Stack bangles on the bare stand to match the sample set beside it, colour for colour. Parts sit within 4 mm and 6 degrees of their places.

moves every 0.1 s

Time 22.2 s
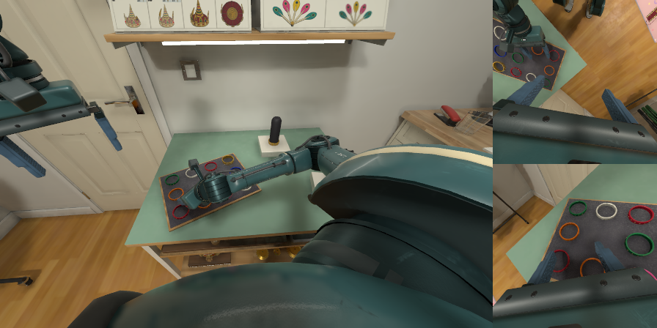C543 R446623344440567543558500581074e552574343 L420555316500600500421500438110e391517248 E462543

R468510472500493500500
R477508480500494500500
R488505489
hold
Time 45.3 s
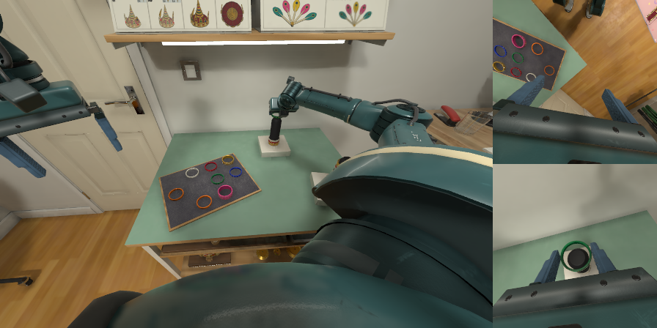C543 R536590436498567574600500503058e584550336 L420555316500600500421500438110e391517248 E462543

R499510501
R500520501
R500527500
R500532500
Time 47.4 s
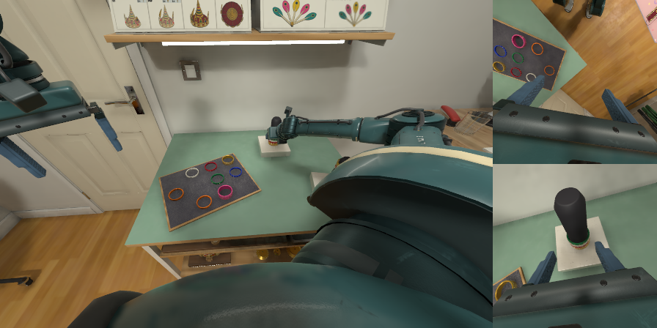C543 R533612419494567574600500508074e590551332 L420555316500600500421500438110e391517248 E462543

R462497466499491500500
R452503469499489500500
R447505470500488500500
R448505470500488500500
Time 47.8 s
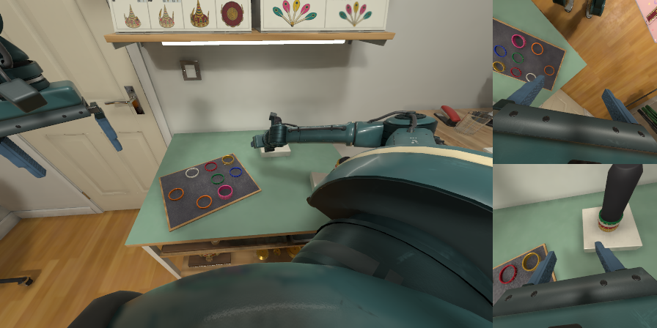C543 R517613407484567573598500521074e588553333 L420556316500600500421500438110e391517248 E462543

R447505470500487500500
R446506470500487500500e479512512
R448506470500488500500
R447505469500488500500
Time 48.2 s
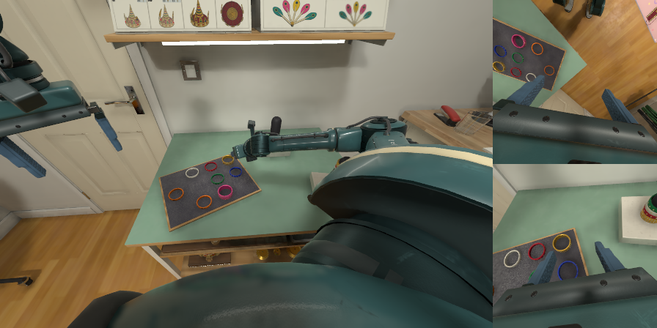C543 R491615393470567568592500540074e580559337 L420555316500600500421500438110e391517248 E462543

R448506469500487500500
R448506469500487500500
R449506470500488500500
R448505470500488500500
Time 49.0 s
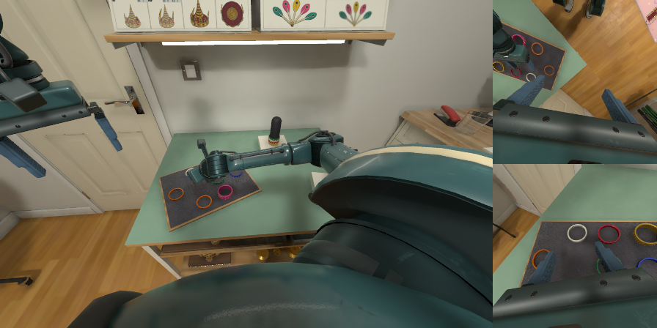C543 R448621368448567552570500571074e553572343 L420555316500600500421500438110e391517248 E462543

R451510471500489501500
R452512472500491501500
R461511477500493500500
R472508484500494500500
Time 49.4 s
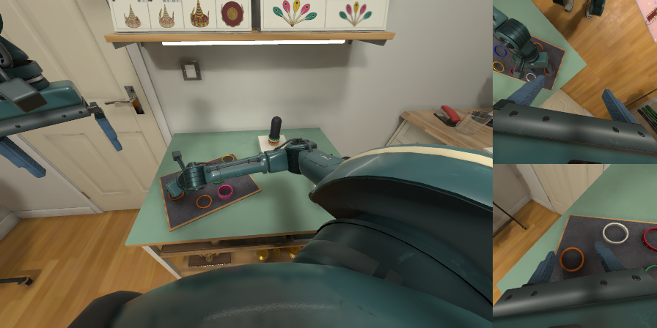C543 R430625358441567546561500579074e537577342 L420555316500600500421500438110e391517248 E462543

R486504491
R496502497
hold
R500500500
R500502500
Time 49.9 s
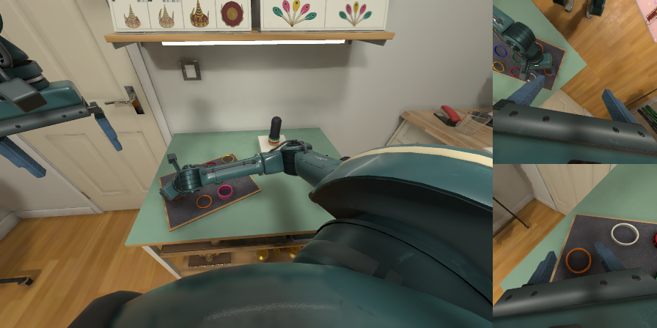C543 R427626356440567544560500580074e534578342 L420555316500600500421500438110e391517248 E462543

R500509499
R500517499
R500521499
R501520500
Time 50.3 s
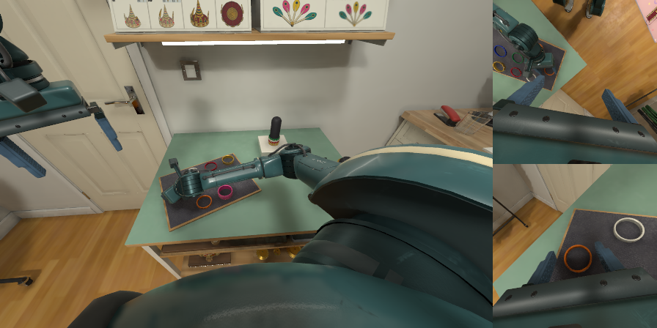C543 R427632356440567544560500580074e534580340 L420555316500600500421500438110e391517248 E462543

R501514500
R500508500
R500504500
R500501500
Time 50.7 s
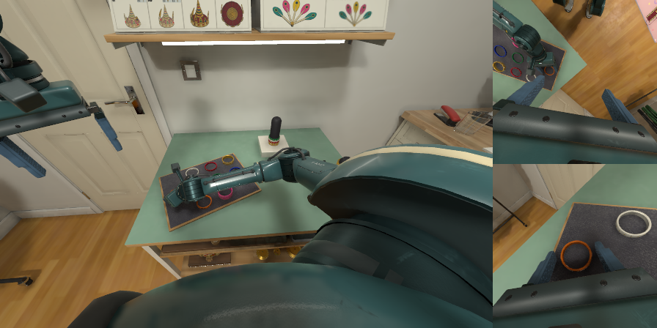C543 R428636356440567544560500580074e533582339 L420555316500600500421500438110e391517248 E462543

hold
R500499500500500500480
hold
hold
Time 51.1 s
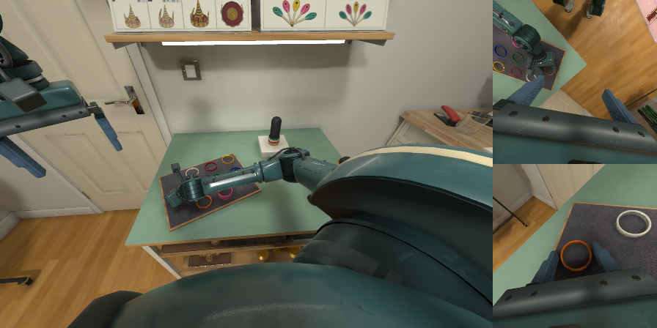C543 R428636356440567544560500580061e533582339 L420555316500600500421500438110e391517248 E462543

hold
hold
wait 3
R500490501
R502478501
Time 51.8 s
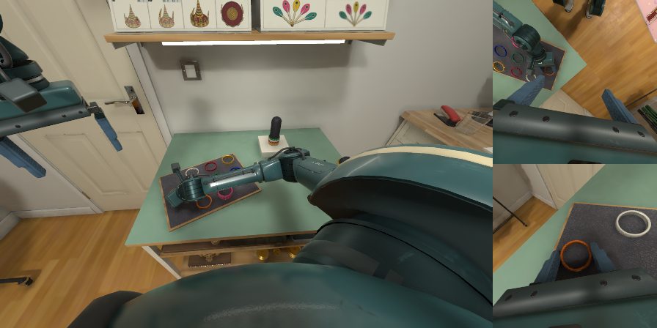C543 R428635356440567544560500580058e534581339 L420555316500600500421500438110e391517248 E462543

R507468505
R515465511500501500500
R524468519500505500500
R531476524500510500500
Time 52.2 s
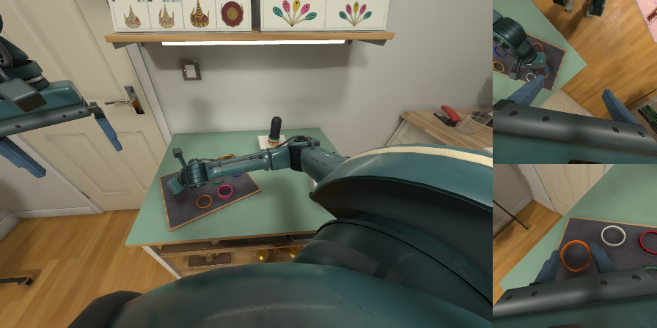C543 R434621360441567546562500579058e540574344 L420555316500600500421500438110e391517248 E462543

R537481529500511500500
R541482532500511500500
R543483534500511500500
R544483533500511500500
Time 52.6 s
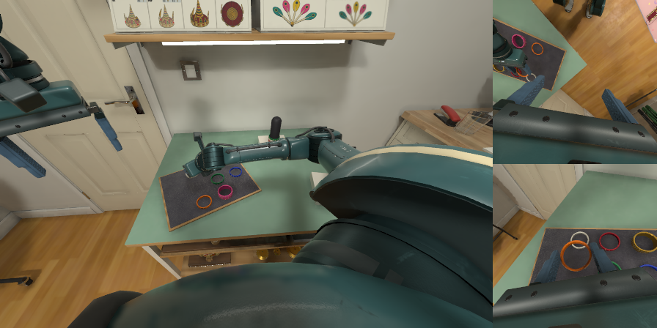C543 R450613373449567555574500568058e553569345 L420555316500600500421500438110e391517248 E462543

R544483533500511500500
R543483533500511499500
R543483533500510499500
R544482534500511500500
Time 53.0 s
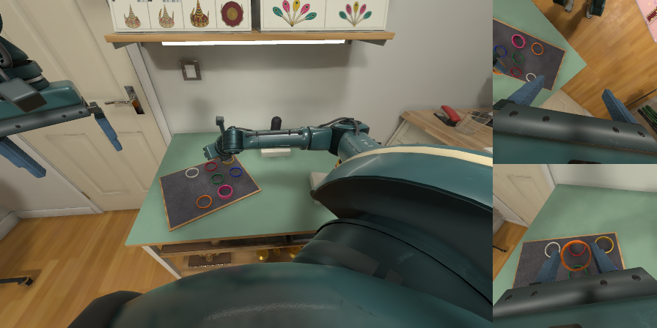C543 R469606387459567562583500556058e566562344 L420555316500600500421500438110e391517248 E462543

R543483533500511500500
R543484532500511500500
R543483532500511500500
R544483533500510500500
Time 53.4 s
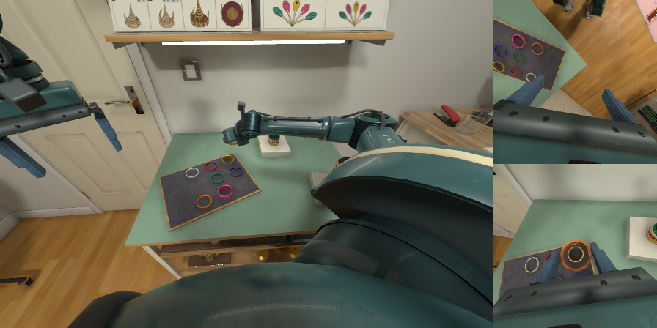C543 R487599400469567568591500542058e576556340 L420555316500600500421500438110e391517248 E462543

R544483533500511500500
R544483533500512500500
R544485533500512500500
R545488533500512500500
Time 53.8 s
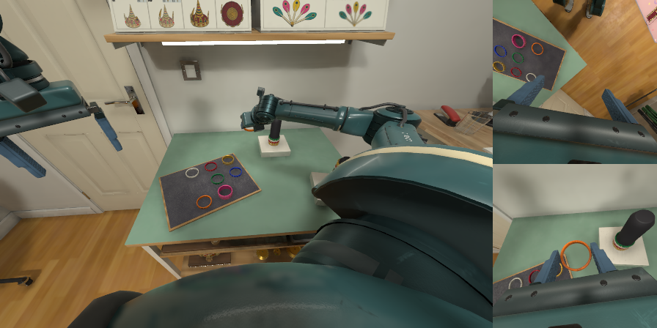C543 R506592414480567572596500526058e582552338 L420555316500600500421500438110e391517248 E462543

R545491534500511500500
R545494534500510500500
R545498534500510500500
R542500531501509500500
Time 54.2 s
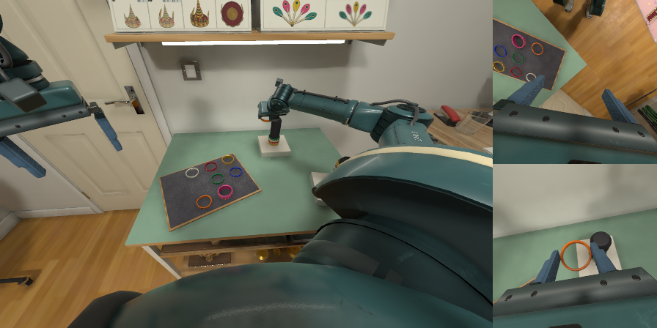C543 R525590428491567573599500511058e585550336 L420555316500600500421500438110e391517248 E462543

R534501525501508499500
R525501519500506499500
R513501510500503500500
hold
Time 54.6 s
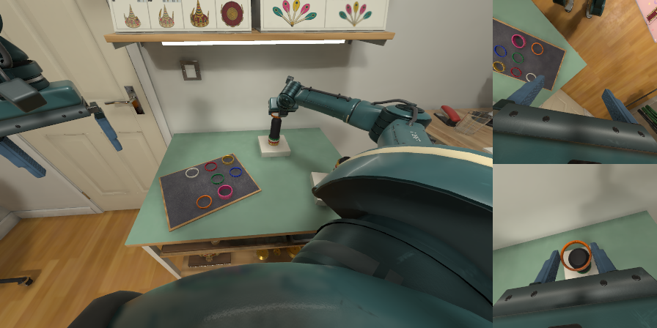C543 R536590436498567574600500503058e584550336 L420555316500600500421500438110e391517248 E462543

hold
hold
hold
hold
R500509500
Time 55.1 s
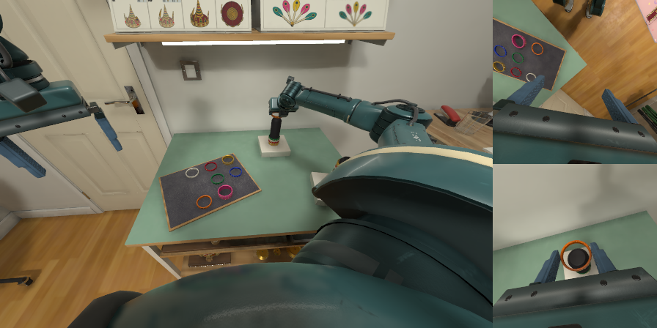C543 R536590436498567574600500503058e584550336 L420555316500600500421500438110e391517248 E462543

R500519500
R500526500e498503501
R500529500e497503502
R500535500
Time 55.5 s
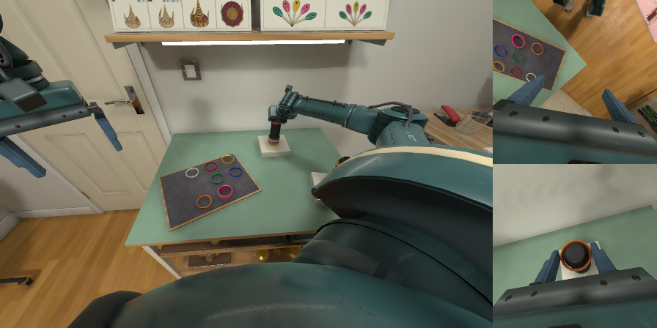C543 R536600436498567574600500503058e584551337 L420555316500600500421500438110e391517248 E462543

R500542500
R500540500
R500533500
R500522500
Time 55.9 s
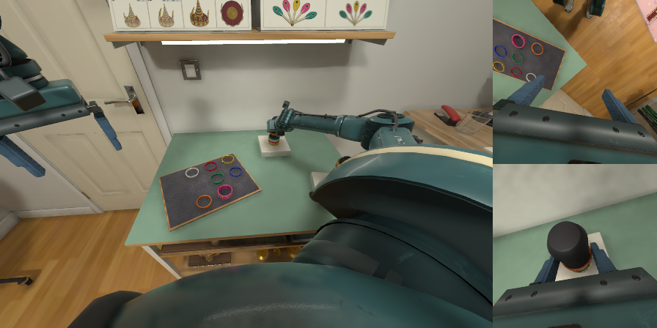C543 R536615436498567574600500503058e581556338 L420555316500600500421500438110e391517248 E462543

R500513500500500500512
R500505500
hold
hold
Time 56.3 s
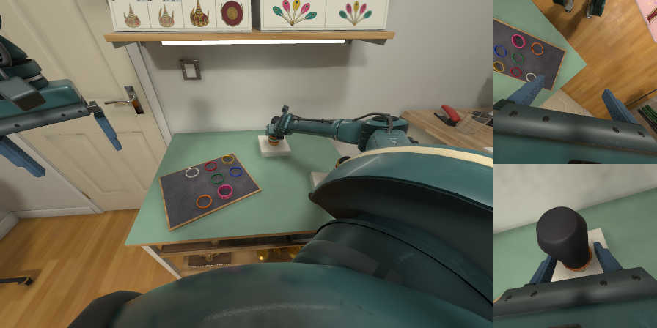C543 R536619436498567574600500503070e580557338 L420555316500600500421500438110e391517248 E462543

hold
hold
R500494490500500500504
R501488479500499500500
R502482468500497500500
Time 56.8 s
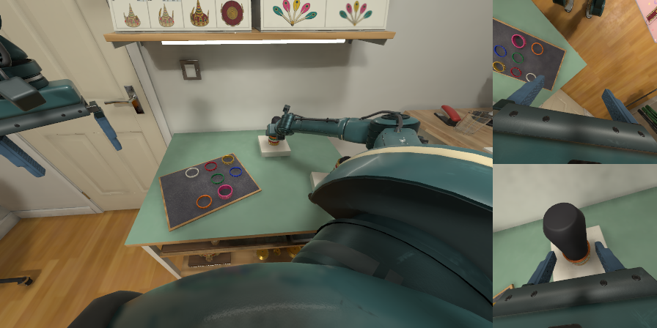C543 R537615430497567574600500504074e583555336 L420555316500600500421500438110e391517248 E462543

R500480462500496500500
R492484458500495500500
R483491457499493500500
R471500457499491500500
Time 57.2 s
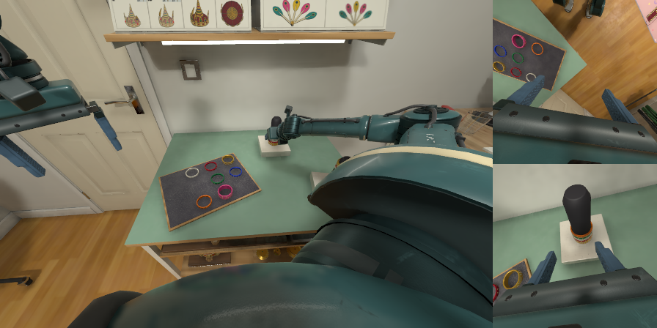C543 R532610413491567574599500512074e593548330 L420555316500600500421500438110e391517248 E462543

R463507459500490500500
R459511458500489500500
R459511458500488500500
R459511458500488500500
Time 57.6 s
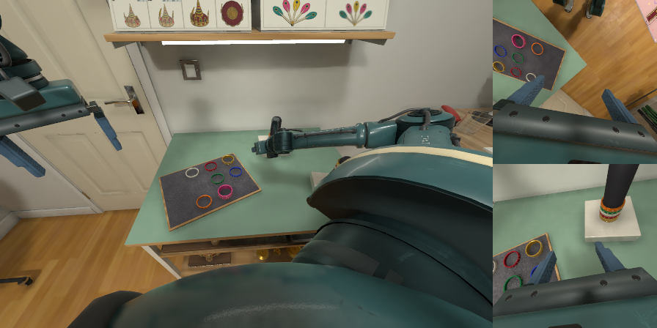C543 R515614396479567572596500528074e592550330 L420555316500600500421500438110e391517248 E462543

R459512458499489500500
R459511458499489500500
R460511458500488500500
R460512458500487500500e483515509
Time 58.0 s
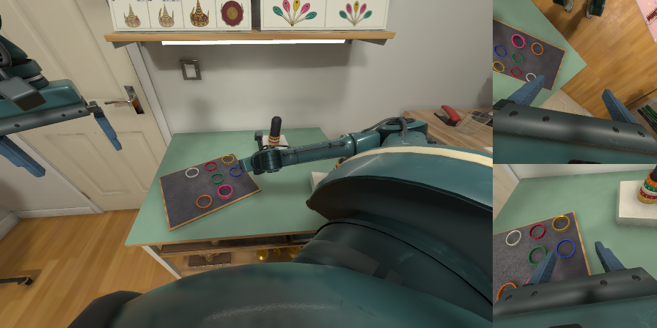C543 R497619378467567567590500544074e587556333 L420555316500600500421500438110e391517248 E462543

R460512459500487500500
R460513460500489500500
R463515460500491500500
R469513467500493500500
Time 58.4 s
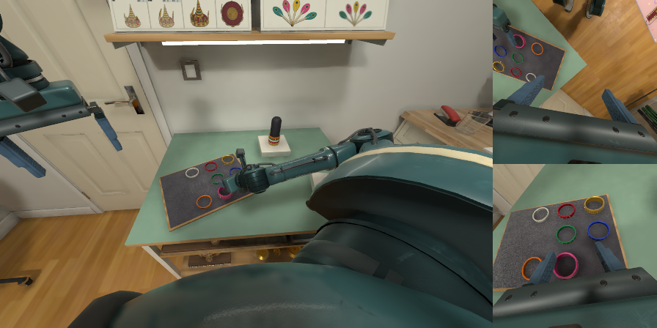C543 R481624361458567561582500557074e578565337 L420555316500600500421500438110e391517248 E462543

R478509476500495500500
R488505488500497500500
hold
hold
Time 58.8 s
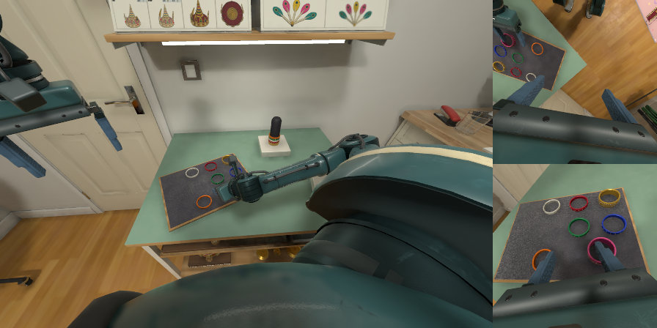C543 R477626357456567560580499560074e573570337 L420555316500600500421500438110e391517248 E462543

hold
hold
R505500506500502500500
R512500512500504500500
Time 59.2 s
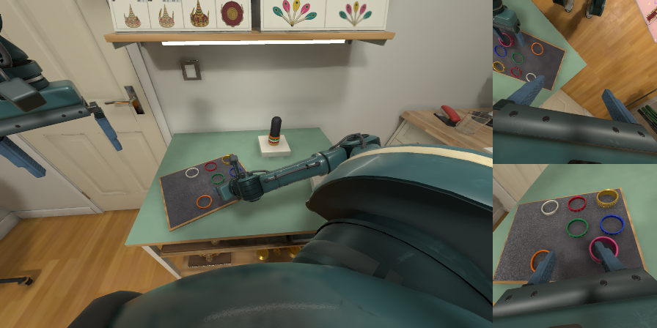C543 R478626359457567560581499559074e573570337 L420555316500600500421500438110e391517248 E462543

R518500519500507500500
R522500523500508500500
R520500521500507500500
R516500516500506500500
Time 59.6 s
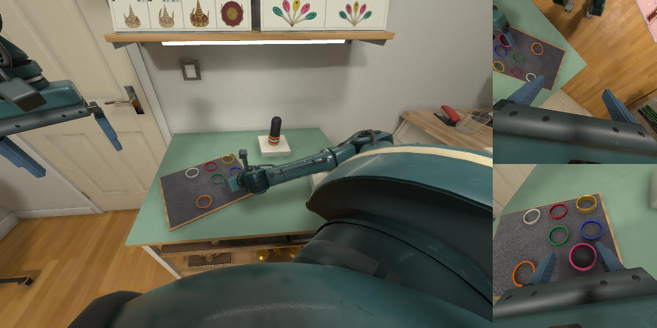C543 R486626367463567564586500550074e578566336 L420555316500600500421500438110e391517248 E462543

R508500508
hold
hold
hold
R500511500
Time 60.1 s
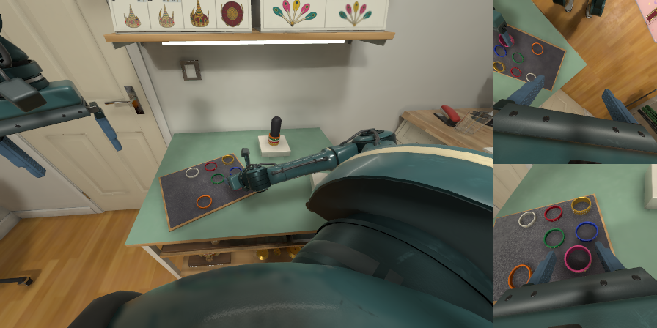C543 R488626368464567565587500549074e579566336 L420555316500600500421500438110e391517248 E462543

R500522500
R500523500
R500514500
R500506500
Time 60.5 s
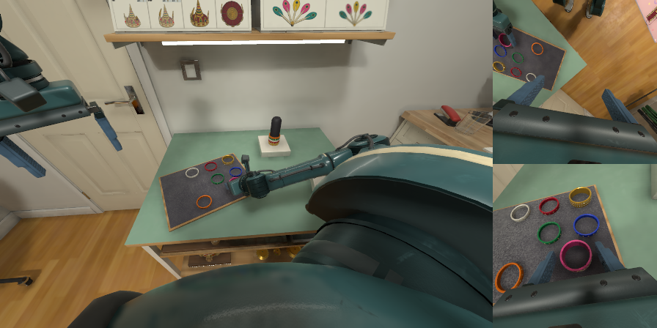C543 R488634368464567565587499549074e577569335 L420555316500600500421500438110e391517248 E462543

hold
hold
R500500500500500500480
hold
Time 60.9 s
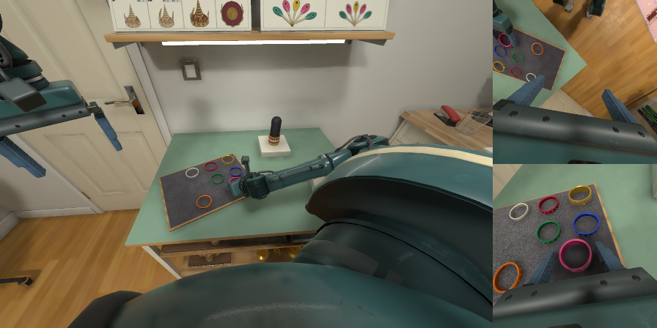C543 R488634368464567565587499549072e577569335 L420555316500600500421500438110e391517248 E462543

hold
hold
hold
hold
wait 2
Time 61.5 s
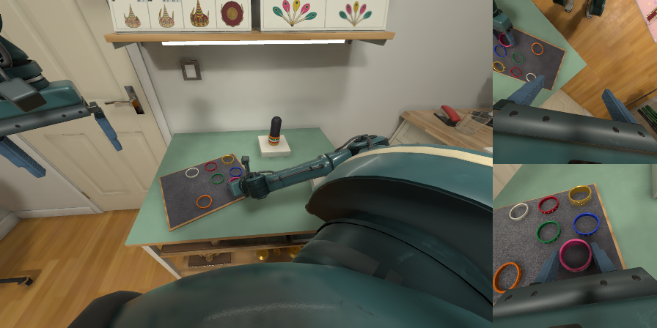C543 R488634368464567565587499549058e577569335 L420555316500600500421500438110e391517248 E462543

R500489500
R501477502
R504466506500501500500
R508462512
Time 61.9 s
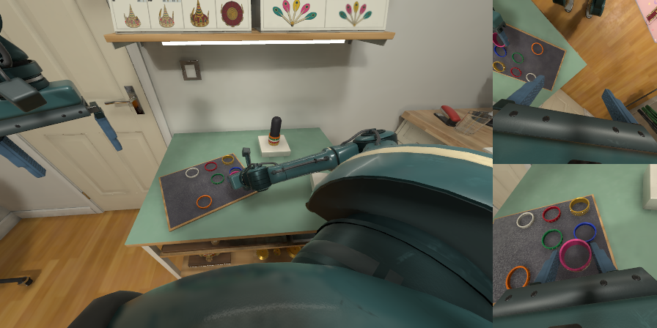C543 R489624370465567565588500548058e579565336 L420555316500600500421500438110e391517248 E462543

R515461522500504500500
R522465531500508500500
R525469536500509500500
R527470539500509500500
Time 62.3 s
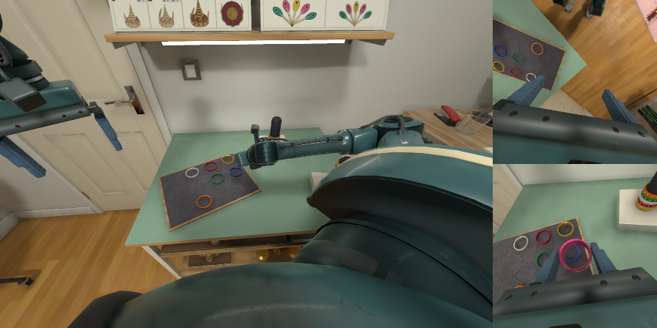C543 R498610383472567569592499539058e585556334 L420555316500600500421500438110e391517248 E462543

R528470540500508500500
R528470540500508500500
R528471540500508500500
R529471541500509500500
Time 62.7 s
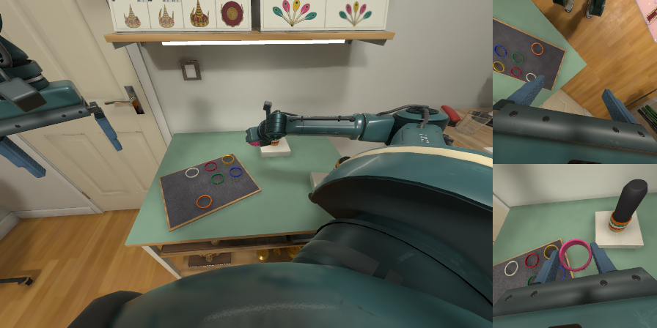C543 R510598400480567571596500528058e590550332 L420555316500600500421500438110e391517248 E462543

R530474542501509500500
R530477543501510500500
R530483544500509500500
R531488545500508500500
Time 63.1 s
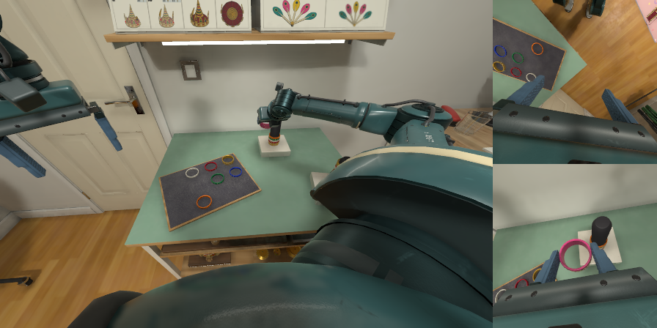C543 R523589418489567573599500515058e590548333 L420555316500600500421500438110e391517248 E462543

R532494546501508500500
R530498543501508500500e490500508
R525501536501507500500e489501508
R518501526501505500500
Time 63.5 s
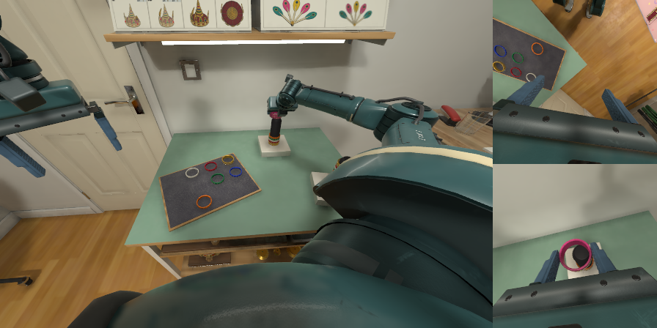C543 R535588434497567574600500504058e586549335 L420555316500600500421500438110e391517248 E462543

R509502513500503500500
R503500504
hold
hold
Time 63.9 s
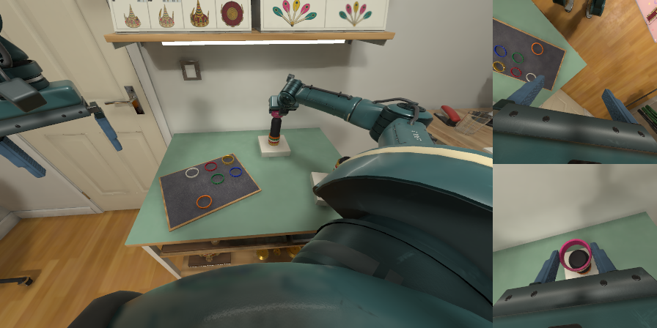C543 R536588436498567574600500503058e584549336 L420555316500600500421500438110e391517248 E462543

R500509500
R501518500
R500525500
R500528500
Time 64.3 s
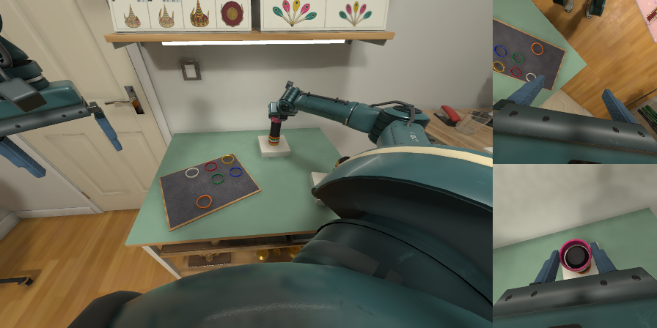C543 R536596436498567574600500503058e584551336 L420555316500600500421500438110e391517248 E462543

R500533500
R500538500
R500537500
R500531500
